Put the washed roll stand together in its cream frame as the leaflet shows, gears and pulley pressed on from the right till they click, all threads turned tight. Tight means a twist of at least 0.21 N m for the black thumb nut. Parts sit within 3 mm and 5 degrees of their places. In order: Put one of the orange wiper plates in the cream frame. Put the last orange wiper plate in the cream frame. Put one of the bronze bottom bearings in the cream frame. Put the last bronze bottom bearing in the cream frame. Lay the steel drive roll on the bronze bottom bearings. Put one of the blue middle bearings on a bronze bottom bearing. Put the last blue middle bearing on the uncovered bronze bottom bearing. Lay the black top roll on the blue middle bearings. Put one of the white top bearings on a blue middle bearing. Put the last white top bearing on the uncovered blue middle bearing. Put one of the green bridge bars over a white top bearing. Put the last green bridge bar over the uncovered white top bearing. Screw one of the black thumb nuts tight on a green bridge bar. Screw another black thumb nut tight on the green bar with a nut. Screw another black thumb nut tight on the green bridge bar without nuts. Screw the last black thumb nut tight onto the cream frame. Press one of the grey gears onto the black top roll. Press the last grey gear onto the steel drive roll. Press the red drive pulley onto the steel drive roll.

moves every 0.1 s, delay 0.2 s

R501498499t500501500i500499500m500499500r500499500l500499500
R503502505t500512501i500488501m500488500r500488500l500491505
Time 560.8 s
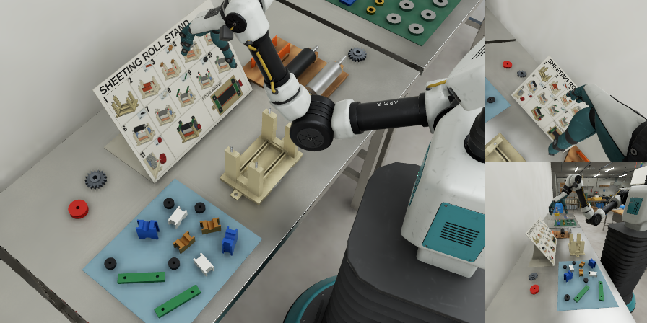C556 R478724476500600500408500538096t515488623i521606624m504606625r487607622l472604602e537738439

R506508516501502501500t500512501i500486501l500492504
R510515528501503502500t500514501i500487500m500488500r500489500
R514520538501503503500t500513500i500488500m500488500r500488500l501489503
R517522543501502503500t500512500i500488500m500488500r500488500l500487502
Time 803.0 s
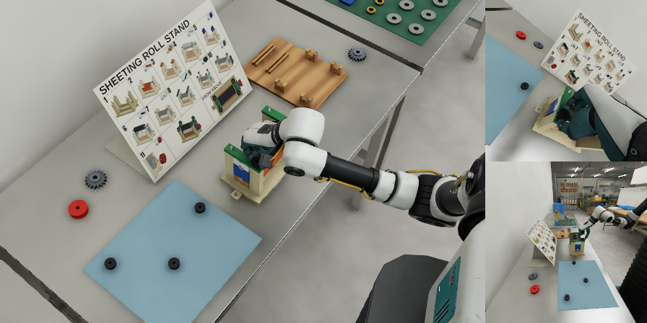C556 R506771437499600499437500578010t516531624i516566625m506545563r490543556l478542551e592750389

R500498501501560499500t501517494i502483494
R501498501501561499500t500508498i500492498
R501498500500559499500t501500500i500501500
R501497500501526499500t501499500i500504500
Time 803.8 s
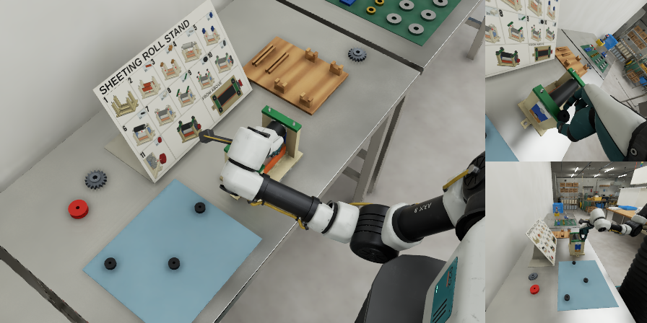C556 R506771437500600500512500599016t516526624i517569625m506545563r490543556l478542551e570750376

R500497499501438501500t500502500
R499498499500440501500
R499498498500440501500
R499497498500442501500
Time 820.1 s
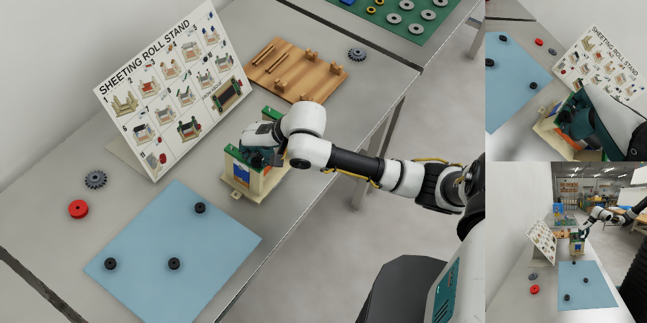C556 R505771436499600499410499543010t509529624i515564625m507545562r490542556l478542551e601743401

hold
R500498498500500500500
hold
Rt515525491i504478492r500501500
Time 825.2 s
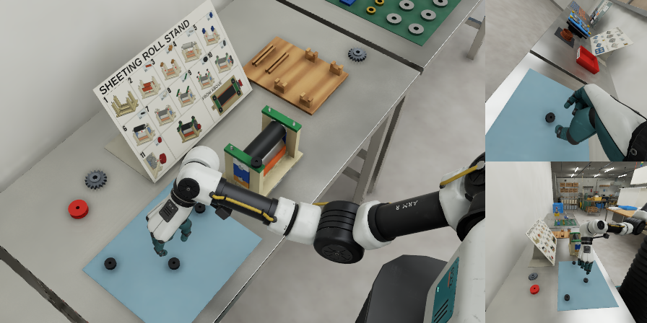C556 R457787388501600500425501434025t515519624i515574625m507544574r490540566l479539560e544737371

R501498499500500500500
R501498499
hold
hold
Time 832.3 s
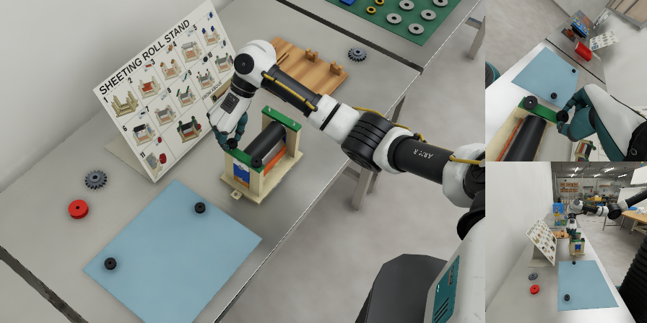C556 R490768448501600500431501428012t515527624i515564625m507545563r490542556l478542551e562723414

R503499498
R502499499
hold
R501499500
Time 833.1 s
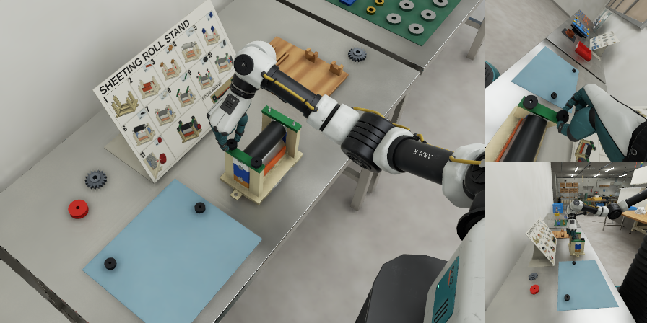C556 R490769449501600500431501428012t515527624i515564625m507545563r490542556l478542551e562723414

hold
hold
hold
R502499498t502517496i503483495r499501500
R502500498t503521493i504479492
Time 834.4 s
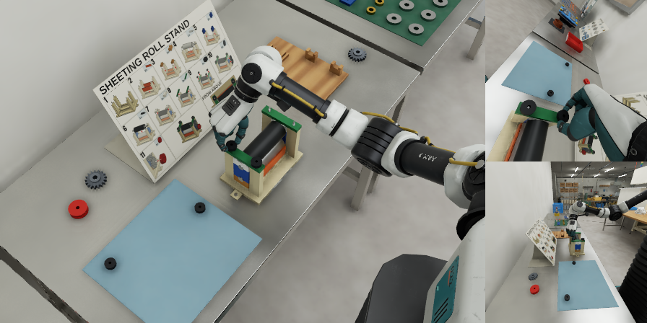C556 R490770448501600500415500448011t515529624i515564625m507545563r490543556l478542551e570728413

R501498499501528500500
R501499499501528500500
R502499499501531500500
R502499499500535500500
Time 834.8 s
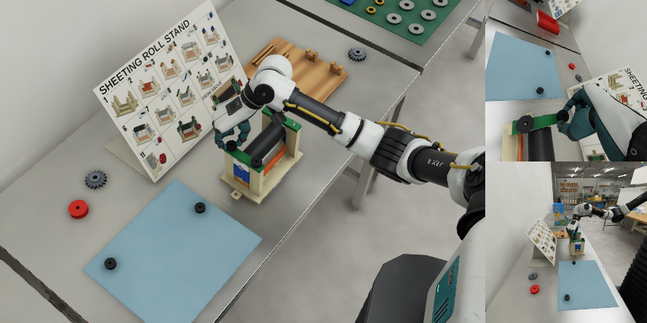C556 R490770448501600500401501484011t515529624i515564625m507545563r490543556l478542551e579734411

R502499499500540500500
R501499499501544500500
R501499499501549500500
R502499499501552500500
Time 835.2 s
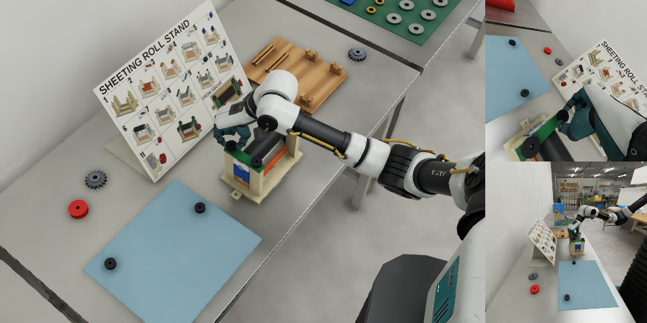C556 R490770449500600500407500536011t516529624i515564625m507545563r490543556l478542551e581740403

R501499499501554499500
R501499499501555499500
R501499499501554499500
R502499499501555499500
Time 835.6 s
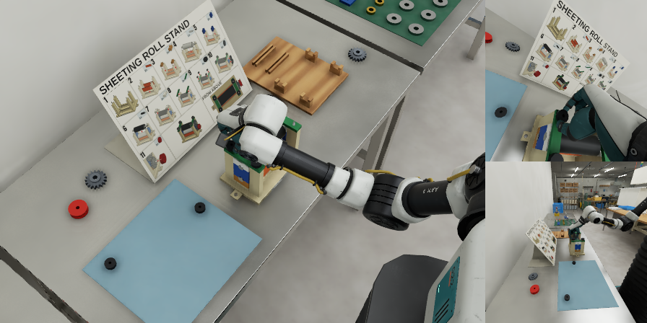C556 R491770449500600500454500589011t517528624i515564625m507545563r490543556l478542551e569745389

R501499499501555499500
R501498499501554500500
R501498499501553500500
R501499499500552500500t500517495i503483494
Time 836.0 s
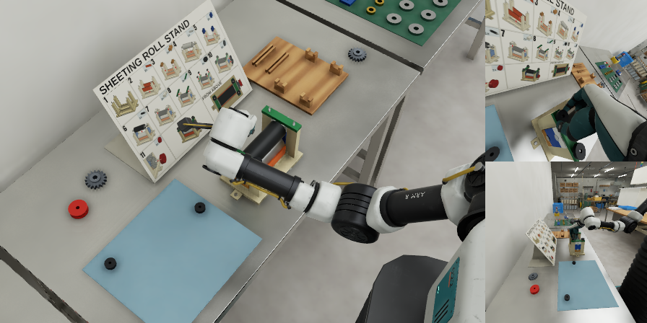C556 R491770449500600500528500596011t516528624i515563625m507545563r490543556l478542551e551738383

R501499498500544499500t500506499i501494499
R501500498500531499500t501499500i500501500
R501500498500502500500t502497500i500503500
R501501498500474500500t502496500i500504500
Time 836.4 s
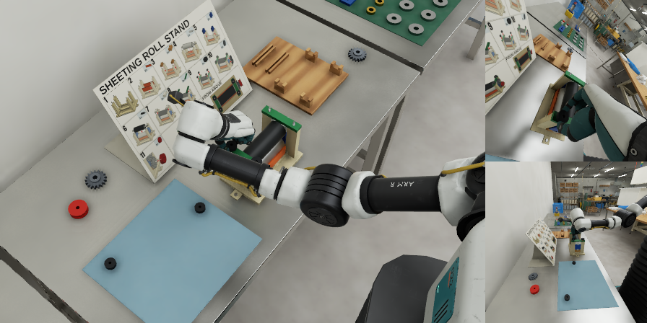C556 R491770449501600500578499563013t515526624i515564626m507545563r490543556l478542551e537725386

R501501498500455500500t501497500
R500499498500445500500t500499500i500503500m500499502r500499502l500499501
R501498499500442500500t499501500i500502500m500499505r500499504l500498504
R501498499500440500500i500502500m499500506l501497504
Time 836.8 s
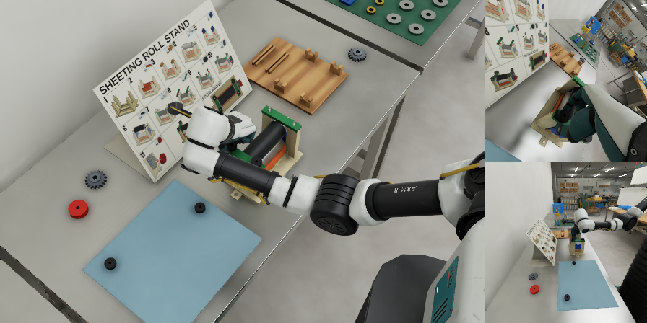C556 R491771448501600500537500593019t517523624i515568626m507545563r490542556l478542551e549737383

R500498499500440501500t499501500m499500506r500499506l501499505
R500498499500440501500m500499505r500500504
R500498499499440501500m500499504r500501503l501500503
R500497499499441500500m500500502r500500502l500500502
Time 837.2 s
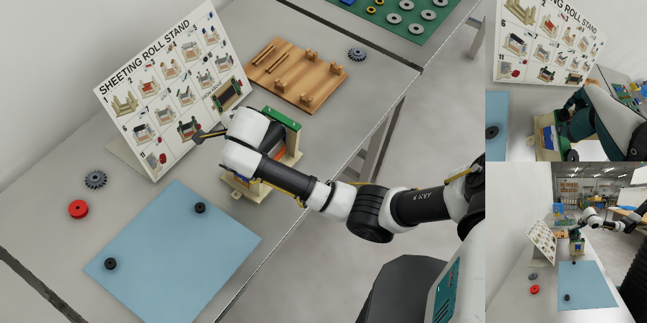C556 R491771448501600500456500590018t516524624i515570626m506544571r490541563l478539557e569745388

R500497499499443501500m500500502l500500502
R500497499499445501500
R500498499499447501500t500504500i500494500r500499502
R500498499499448501500
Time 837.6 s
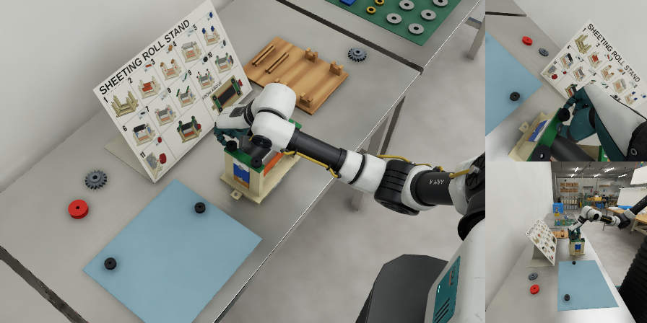C556 R491771448502600501405501531018t516524624i515570626m506543574r490541565l478539559e581740403

R500497499498449501500i500499499
R500497499498450500500t499501500i500495499
R500497499499452500500t500507498i501488497m500500498r500500498l501500499
R501497498499461500500t501515496i503480495m500500497r500500497l501500497
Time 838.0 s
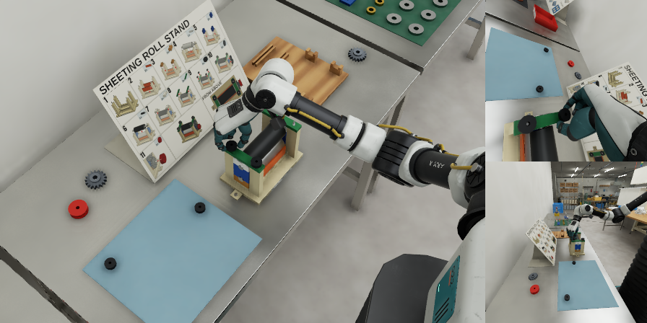C556 R491771449501600501408501461013t515528624i515569625m507543574r490540566l478539559e575731412

R501497498499493500500t502520494i504476492m500500497r500500497
R502497499500525500500m500500497r500500497l501500497
R503497498501544500500t502522493m500500497r500500497
R503497498501550501500t503519494i504479493m500500497r500500497l500500498
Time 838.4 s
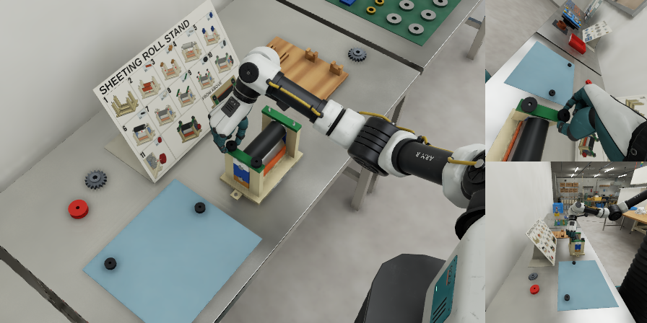C556 R490771449501600500415501447011t515529624i515565625m507543570r490540563l479539556e570728413

R502497499500551501500t504516495i503481494m500500497r500500497l500500498
R501497499500552501500t505514496i502482494m500500497l500500498
R501497499501553500500t505512497i502483495m500500497r500501497l500501498
R501497498501555500500t503511497i502485496m500500497l500501498
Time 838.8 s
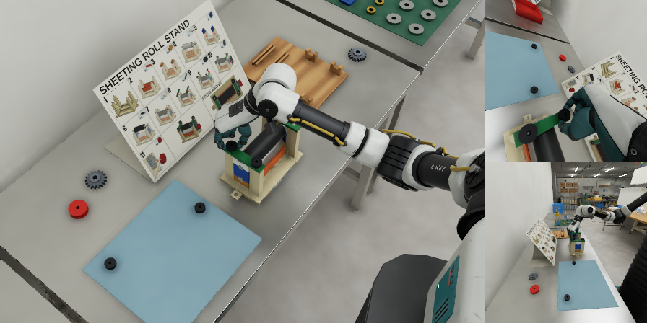C556 R491771448501600499401501513010t514530624i515566626m507543567r490540559l479540554e582738407

R501497498501557500500t502510497i502486496m500501498
R501497498501560500500t502509497r500501499l500501499
R500497499502561500500t502509498i502487497m500501499l500501499
R500497499502561500500t502510497i502487496r500501499
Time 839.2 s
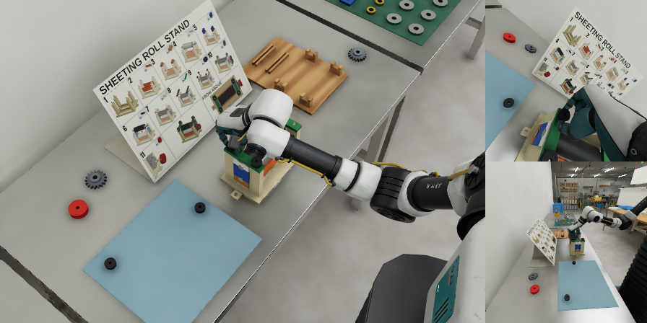C556 R491771448501600499438501579011t516529624i515566626m507544564r490541557l478541552e573745392

R500497499502561500500t501514497i502485496r499501499
R501497499501561499500r499501499
R501497499501561499500t502513497i502488497
R501497499501556499500t501505499i501495499
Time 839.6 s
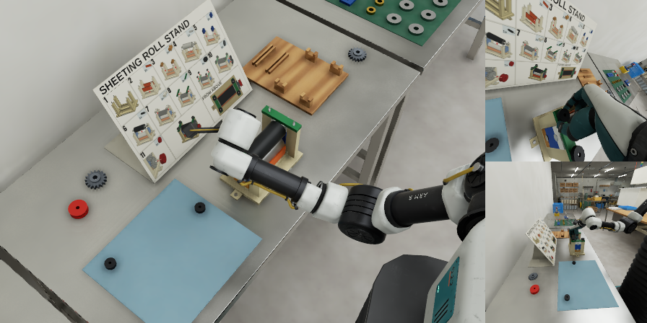C556 R491771448500600499518501598012t515528624i515565625m507545563r490542556l478542551e554740383

R501497499501550499500t501500500i500501500r501500500
R501497499501538500500t501497500i500503500
R501497499501506500500i500504500
R501498499500474500500
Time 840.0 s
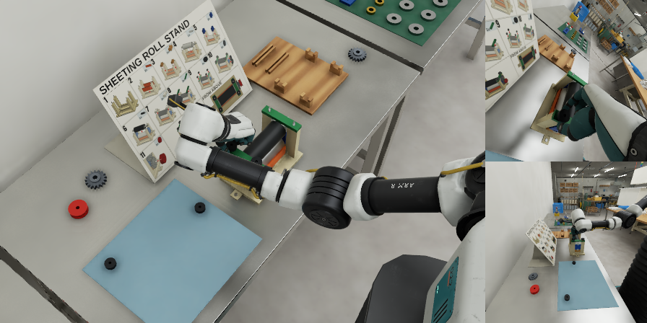C556 R491771448500600500576500565014t515526625i516566626m507545563r490542556l478542551e538725386

R501499498500454500500i500502500m500499502r500499502l500499501
R501498498500446500500m500499506r500499504l500499504
R501498498500442500500i499501500m500499507l500499503
R501498499500440500500m499500506l501498503
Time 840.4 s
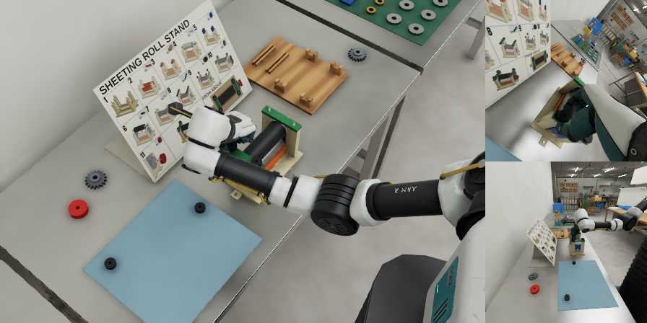C556 R491771448501600500535500594017t516525624i516569626m507544565r491541558l478541552e549737383

R501498499500439501500t499499500m499500505r499499505l501499504
R500498499500439501500m500500502
R500498499500440501500m500500502r500499504l500500503
R500498499500441501500m500501502r500500502l500500502
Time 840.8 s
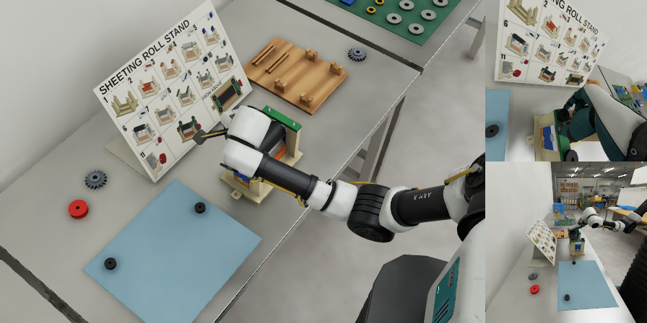C556 R491771448501600500454500589018t515524624i515570626m506543572r490540563l479539557e569745388

R500497499499444501500r500500502
R500497499499446500500
R500498499499447500500t500505500i500494500m500500501
R500498499498448501500
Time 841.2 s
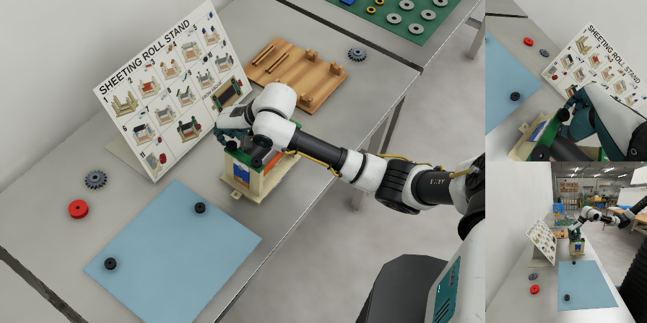C556 R491771448501600501404501530018t515524624i515570626m506544574r490540566l479539559e581740403

R500497499498450501500t500502500i500497500
R501498499498451500500t501504499i501493498m500500499r500500499
R501498499499451500500t500502500i500496499m499500500r500501500
R501497498499457500500i501493499
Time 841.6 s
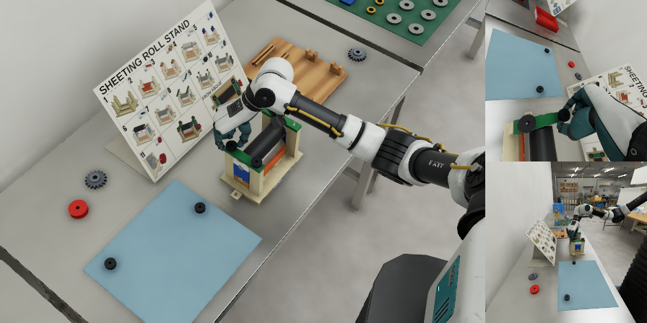C556 R491771449501600501408501461013t515528624i515568626m506544574r490540566l479539559e574731412

R501497497499474500500t500507498i502487497m500500499r500500499l500500499
R502497498500490500500t501515496i503482495m501500497r500500497l501500497
Rt501514496i502484495
Rt502510497i502488496m500500497r500500497l501501497
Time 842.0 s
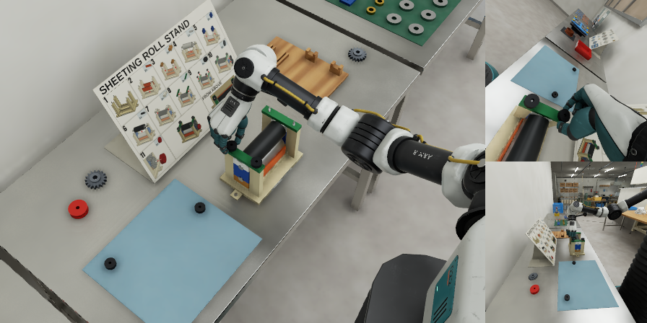C556 R490771448501600500431500428011t515528624i515566626m506544573r490540565l479539558e562724413

Rt502508498i502489497m500500497r500500497
R501498499500514500500m500500497l500500498
R501498499501532500500t502511497i502486496m500500497r500500497l500500498
R502497499501545500500t503513497i502485496m500500497l500500498
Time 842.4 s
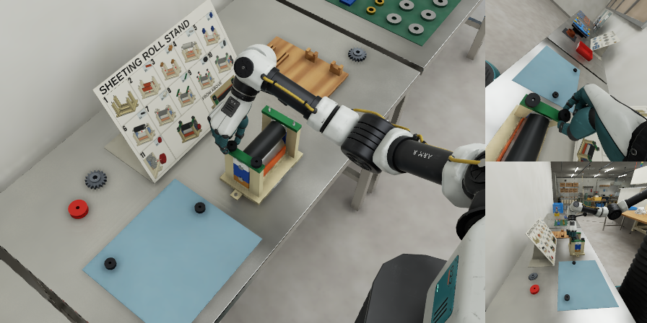C556 R490771449501600500427500431011t514529624i515566626m507544569r490540561l479540555e564725413

R502497499500550500500m500500497r500501497l500501498
R501497499500550501500t504512497m500500497l500501498
R501498499501552501500t503509497i501486496m500500497r500501498
R501497498501553501500t502507498i501488497m500501498l500501499
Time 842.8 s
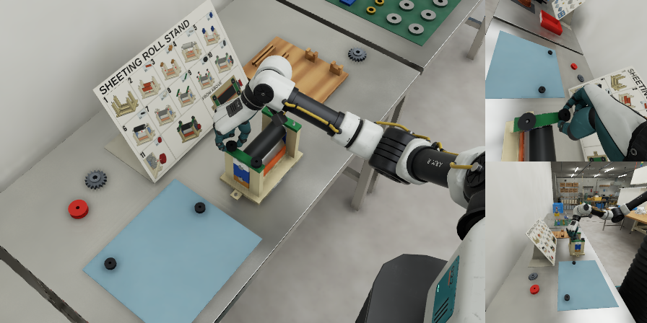C556 R491771448501600500401501489010t514530624i515566626m507544565r490541558l479541552e580734410

R500497498501554500500t501506498i501489497r499501499l500501499
R500497499501556500500
R501497499501558500500t502507498i502488497r500501499
R501497499502559500500t502511498i502487497r500501499
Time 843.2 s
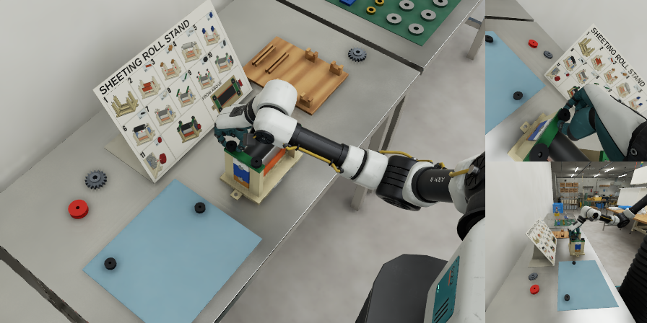C556 R491771448501600499419501559011t515529624i515566626m507545563r490542557l478542551e578743397

R501497499502561500500t502514497i503484496
R500497498502562500500t501514496
R500497499501561500500t501512497i501487496
R500497499501560499500t501508498i500491497
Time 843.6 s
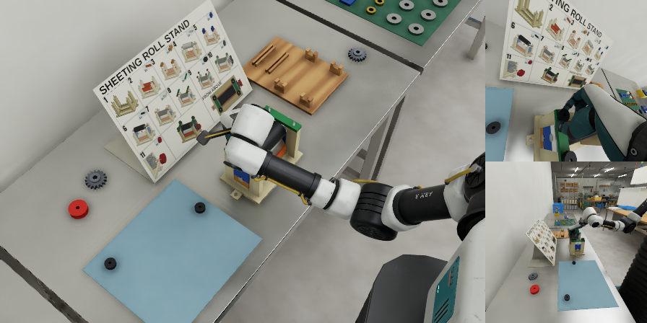C556 R491771448500600499489501599011t516529624i516565626m507545563r490543556l478542551e561744384

R501497499501558499500t501505499i500495499
R501497499501552499500t501501500i501500500
R501497499501546500500t501499500i501502500
R501497499501520500500t501497500i501504500
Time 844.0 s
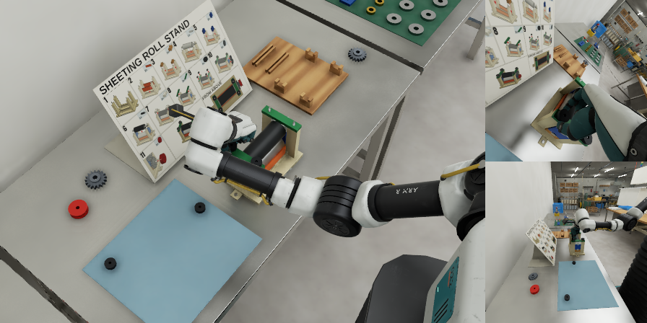C556 R491771448500600499563500578013t515527624i515565626m507545563r490543556l478542551e542730385

R501497499501486500500t501497500i501505500
R502499498500462500500i500503500
R502498498500451500500t500499500i500502500m500499503r500499502l500499502
R501498499500444500500i499500500m500499507r500499504l500499503
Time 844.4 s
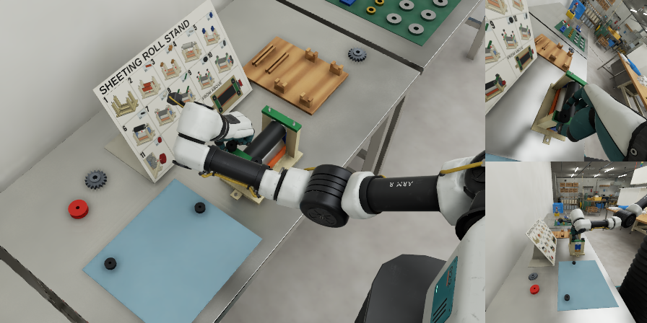C556 R491771449500600500559500581018t516524625i517570626m507545563r490543556l478542551e543732384

R500498499500441500500i499500500m500498507r500497505l501498506
R500498499500440500500m500500506r500499506l500499504
R500498499500440500500m499500504r500500504l500500503
R501498499500439501500r500501503l500500502
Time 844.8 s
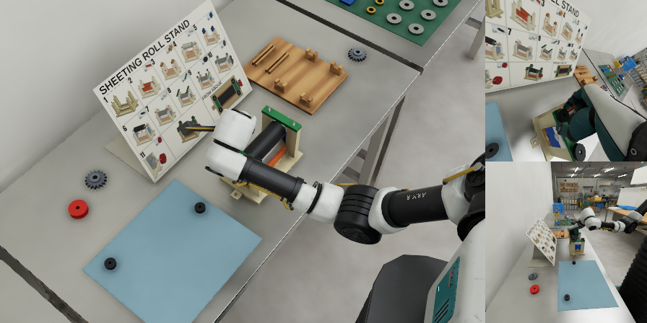C556 R491771448501600500484500599018t516524625i515570626m507543571r490540562l478540556e561744385

R501498499500441501500m500500502r500500502
R500498498499443501500r500500502
R500498498499445501500l501500501
R500498499499446501500t500502500i500498500r500500501l501499502
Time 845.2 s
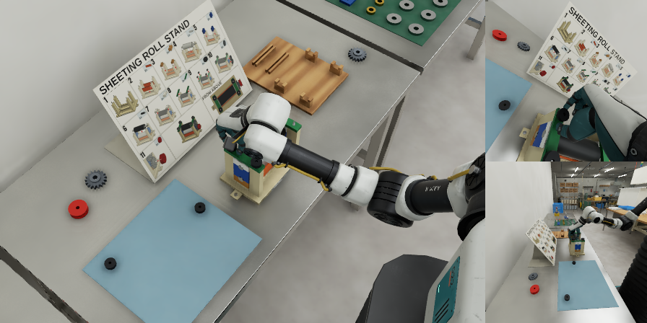C556 R491771448501600501417501555018t516524625i515570626m506543574r490541565l478540558e578743398

R500498499499447500500t500505500i500494500
R500497500498449500500t500502500i500498500
R500497499498450500500t500507498i501492498m500501499r500500499l500500499
R501498499498451500500t501513496i502485495m500500497r500500497l500500497
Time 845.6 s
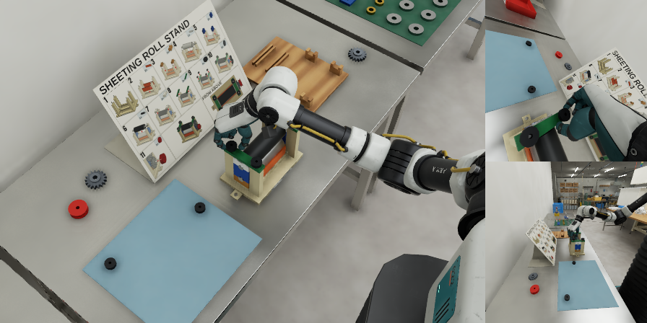C556 R491771448501600501401501485013t516527625i515568626m507543574r490541566l479539560e579734410

R501498499499452500500t501520493i503478492
R501497498499478501500t501518494i503479493m500500497r500500497l501500497
R501497498500514500500t501515496i503482495m500500497r500500497
R502497499501540500500t500509498i501491498m500500497l501501498
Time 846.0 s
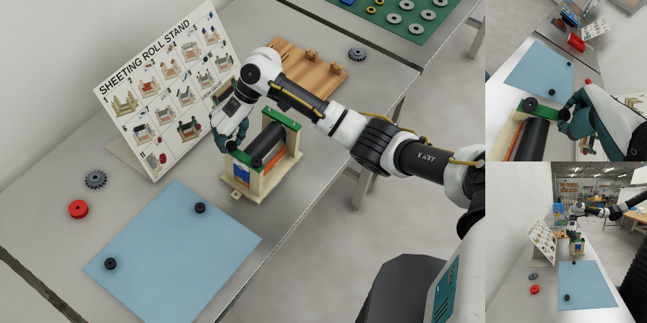C556 R490772449501600500424501435010t516530623i515565625m507543571r490540563l479539557e565726413

R502497498501548501500t502507498i501493498m500500497r500500497l500501498
R501497499500551501500t503509498i501489497m500500497l500500498
R500497499500551501500t504511497i502485496m500500497r500501497l500500498
R500497499501552500500t503513496i502482494m500500497l500501498
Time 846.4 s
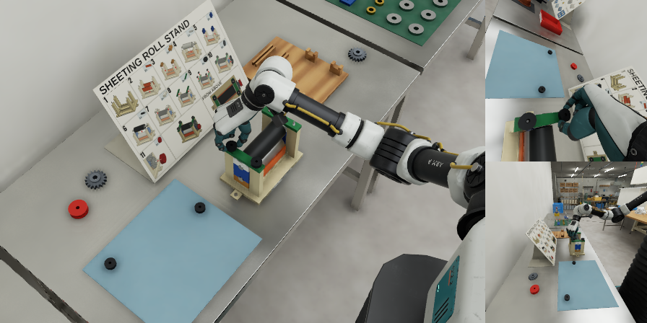C556 R491771448501600500401501489010t514531623i516567625m507543567r490540560l479540554e580735410

R500497499501553500500t502515495i502481494m500501498r500501498
R500497499501556500500t503517494i503479493m500501498r500501498l500501499
R501497499501558500500i503480493m500501499l500501499
R501497499502559500500t502520494i503478493r499501499
